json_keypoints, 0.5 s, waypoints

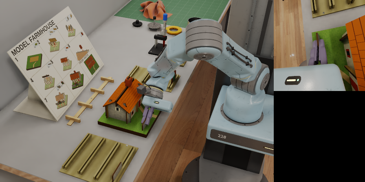R 344 -303 35, 79 0 -61, -1 -100 0, 3. Base. Camera 1222 25 838, -75 -31 -58, -38 93 0
{"arm": {"points": [248.8, -302.8, 108.8, 343.8, -291.9, 35.5, 343.7, -314.5, 35.5]}, "base": [0.0, 0.0, 0.000]}

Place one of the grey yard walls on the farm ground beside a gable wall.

{"arm": {"points": [248.7, -302.8, 107.8, 343.9, -284.7, 34.5, 343.6, -321.7, 34.4]}}
